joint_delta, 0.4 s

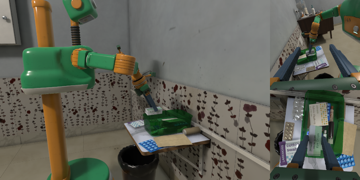R joints 80 53 -94 125 -129 79 76, 403 -168 599, 46 -4 -89, 0 -100 5, 34. L joints 55 68 -38 81 -26 93 -83, 338 159 826, -9 -98 -18, -98 11 -15, 80. Torso joints 499. Camera 71 -964 858, 28 94 -19, 96 -29 -3

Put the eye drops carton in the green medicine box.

R419480467443405441524498
